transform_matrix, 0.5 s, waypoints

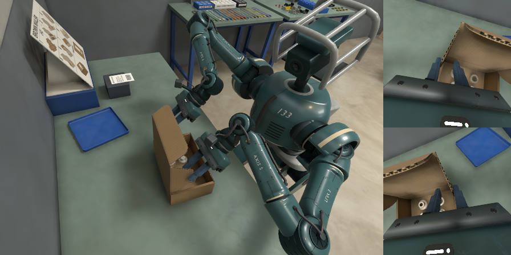R 474 -110 172, 70 -6 -71, -9 -100 -1, 30. L 482 108 169, 70 2 -71, 3 -100 0, 30. Base. Camera 662 418 717, -33 -62 -71, -92 39 9
right matrix: 0.703 -0.094 0.705 0.474 -0.073 -0.996 -0.061 -0.110 0.707 -0.009 -0.707 0.172; gripper: 0.030
left matrix: 0.710 0.030 0.703 0.482 0.023 -1.000 0.019 0.108 0.704 0.002 -0.710 0.169; gripper: 0.030
base: 0.000 0.000 0.000

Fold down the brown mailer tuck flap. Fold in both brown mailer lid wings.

right matrix: 0.641 0.271 0.718 0.453 0.129 -0.960 0.247 -0.144 0.756 -0.065 -0.651 0.197; gripper: 0.070
left matrix: 0.635 -0.331 0.698 0.463 -0.177 -0.942 -0.286 0.141 0.752 0.058 -0.657 0.194; gripper: 0.070
